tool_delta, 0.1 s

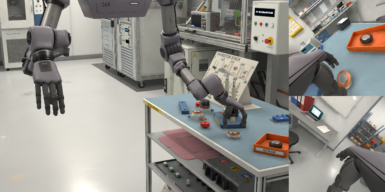R -277 344 1226, 0 100 0, 38 0 -93, 96, tips 15 -12 123, 26 105 124, 5 106 125, -16 106 122, -40 102 103. L 390 597 1772, 1 100 0, -95 1 -31, 69, tips 15 -5 124, 24 -89 126, 5 -89 125, -11 -40 66, -27 -38 60. Base. Camera 657, 0 25 97, 100 1 0

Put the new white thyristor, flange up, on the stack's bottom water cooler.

L500499512t500500500i500500500m500500500r500500500l500500500 B500500500
